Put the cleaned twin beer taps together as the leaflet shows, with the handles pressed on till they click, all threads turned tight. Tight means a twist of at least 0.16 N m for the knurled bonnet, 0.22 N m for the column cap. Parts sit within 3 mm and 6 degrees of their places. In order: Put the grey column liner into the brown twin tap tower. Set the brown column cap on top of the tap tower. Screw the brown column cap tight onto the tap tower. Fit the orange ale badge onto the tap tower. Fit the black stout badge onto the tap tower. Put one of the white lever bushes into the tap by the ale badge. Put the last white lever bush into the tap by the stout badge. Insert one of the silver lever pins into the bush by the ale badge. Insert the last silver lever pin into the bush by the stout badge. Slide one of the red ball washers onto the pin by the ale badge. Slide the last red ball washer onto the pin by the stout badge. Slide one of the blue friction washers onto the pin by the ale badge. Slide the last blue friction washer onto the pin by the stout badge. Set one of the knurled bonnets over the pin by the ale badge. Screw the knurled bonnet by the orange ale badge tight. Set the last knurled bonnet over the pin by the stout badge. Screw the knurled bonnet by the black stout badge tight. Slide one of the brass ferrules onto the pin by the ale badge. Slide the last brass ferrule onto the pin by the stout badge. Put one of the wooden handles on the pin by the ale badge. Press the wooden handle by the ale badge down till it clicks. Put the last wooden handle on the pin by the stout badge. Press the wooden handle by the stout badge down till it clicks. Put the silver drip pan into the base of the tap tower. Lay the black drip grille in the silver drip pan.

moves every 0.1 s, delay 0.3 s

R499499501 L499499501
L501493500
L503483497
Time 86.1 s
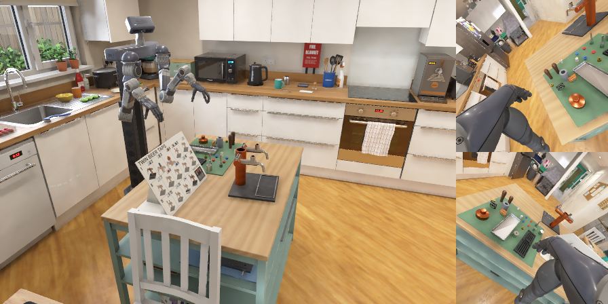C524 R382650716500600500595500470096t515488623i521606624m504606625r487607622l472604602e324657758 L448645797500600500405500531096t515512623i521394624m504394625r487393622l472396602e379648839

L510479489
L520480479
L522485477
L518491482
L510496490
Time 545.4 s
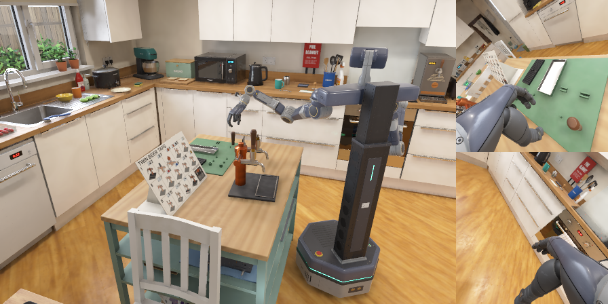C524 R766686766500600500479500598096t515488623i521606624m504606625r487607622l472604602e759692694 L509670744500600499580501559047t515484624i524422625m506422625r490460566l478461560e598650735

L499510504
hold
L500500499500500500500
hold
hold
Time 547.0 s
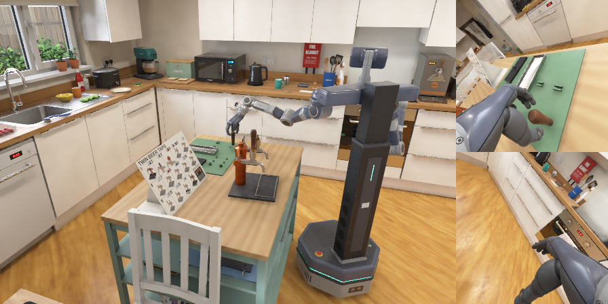C524 R766686766500600500479500598096t515488623i521606624m504606625r487607622l472604602e759692694 L507691755500600500583500556047t515484624i524422625m506422625r490460566l478461560e598655732

L500499499
Lt500495500i500504500m500504500
Lt500494500i500505500m500505500
hold
Lt500496500i500504500m500505500
Lt500497500i500504500m500505500
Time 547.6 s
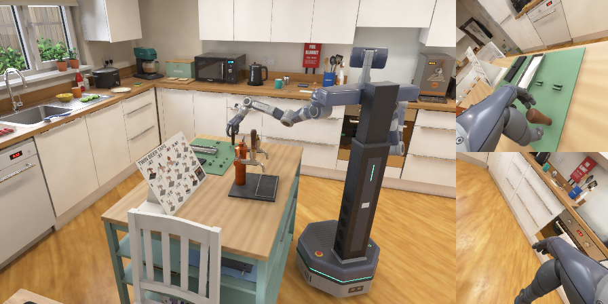C524 R766686766500600500479500598096t515488623i521606624m504606625r487607622l472604602e759692694 L507691755500600500583500556041t515481624i524425625m506425625r490460566l478461560e598655732

Lt500497500i500504500m500505500
Lt500497500i500504500m500505500
Lt500497500i500504500m500505500
Lt500496500i500504500m500505500
Li500504500m500505500
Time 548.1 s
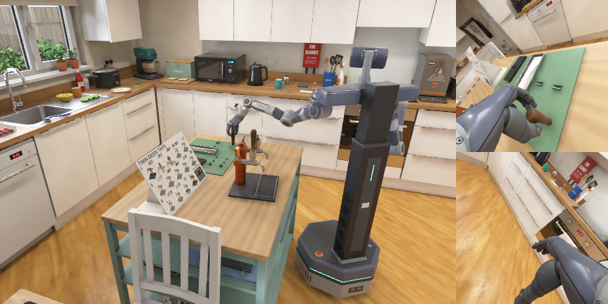C524 R766686766500600500479500598096t515488623i521606624m504606625r487607622l472604602e759692694 L507691755500600500583500556030t515476624i524431625m506432625r490460566l478461560e598655732

Lt500501500i500504500m500499500
Li500504500
Lt500495499i500501500m500503499
Lt501487497i499502499m500507498r500500498l501500498
Lr500500497
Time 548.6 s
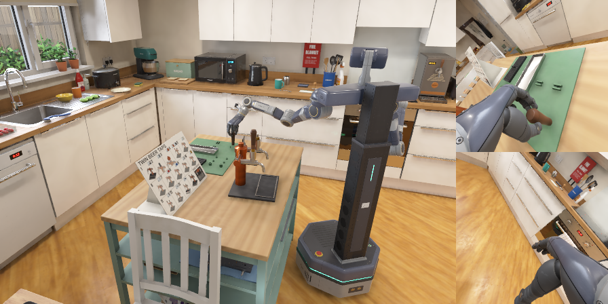C524 R766686766500600500479500598096t515488623i521606624m504606625r487607622l472604602e759692694 L507691755500600500583500556026t515477625i524436625m506435626r490460566l478461560e598655732

Lt501487498i499504499m500506498l501499497
L501498499t500488497i499505498m500507497r500500497
L501486499i499506498r500500497l501500498
L501473497t500488497l500500498
L503462487500498500500t500487497r500500497l500500498
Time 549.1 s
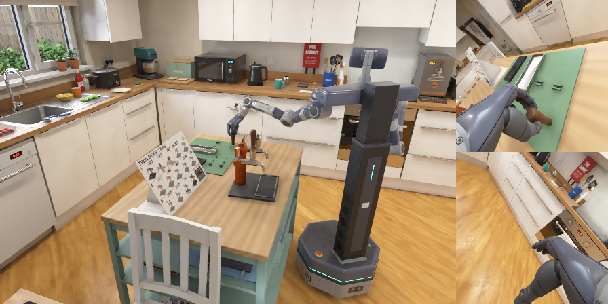C524 R766686766500600500479500598096t515488623i521606624m504606625r487607622l472604602e759692694 L507691755500600500583500556023t516473624i523435625m506436626r490460563l479460557e598655732

L506457475500496500500l500500498
L509461464500495500500t501486497r500499497l500499498
L511468456500494500500t501485496m500508497l500499498
L512473453500494499500t501484496i499507499m500509497r500499498l500499498e504502501
L512474453500494499500t501483495i499507498l500499498
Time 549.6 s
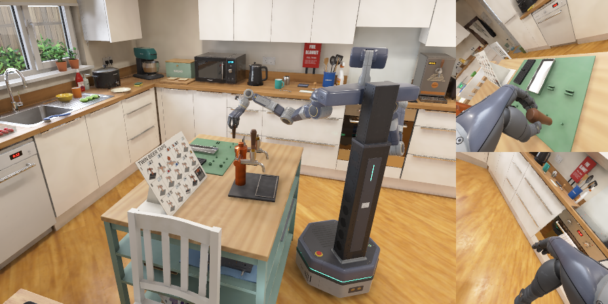C524 R766686766500600500479500598096t515488623i521606624m504606625r487607622l472604602e759692694 L510672745499600500580500560023t516474624i523435625m506436625r490460559l479460554e599652734

L512474453500493500500r499499499
L511473452499493500500r499499499
L511473452499493500500
L511473453500493500500
L512473453500494500500r500499499e491484502
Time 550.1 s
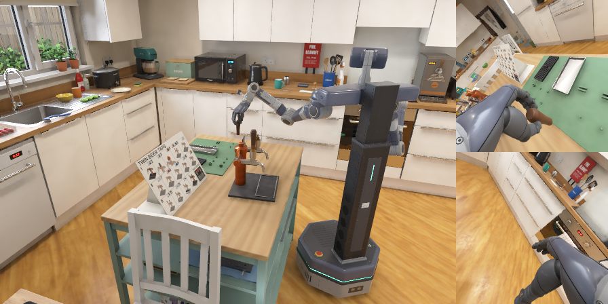C524 R766686766500600500479500598096t515488623i521606624m504606625r487607622l472604602e759692694 L516657719499600500572500569023t516473624i523435625m507436626r490458557l478458551e598653734

L512473453500494499500e492477505
L512473453500493499500e488477502
L511473453499493500500e487474501
L511474453499493500500e486473499
L512474453499494500500e482476494
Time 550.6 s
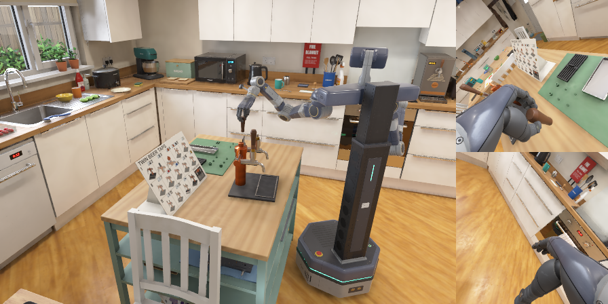C524 R766686766500600500479500598096t515488623i521606624m504606625r487607622l472604602e759692694 L523642693500600501563499578023t516473624i523435625m507436626r490457556l478458551e592644734

L512473452500494500500
L511473452500493500500
L511473453500493500500
L512474453499494500500
L512473453499494500500
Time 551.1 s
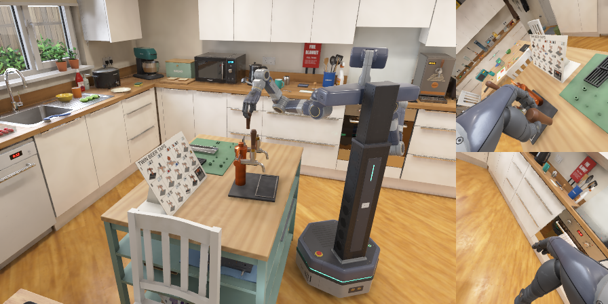C524 R766686766500600500479500598096t515488623i521606624m504606625r487607622l472604602e759692694 L530627667500600501552500585023t516473624i523435625m507436626r490457556l478458551e581629729

L512473453500493500500e479470475
L512474454500493500500
L511478457500494501500e481482471
L508492469499496501500m499510496
L504506482499498500500e497499495
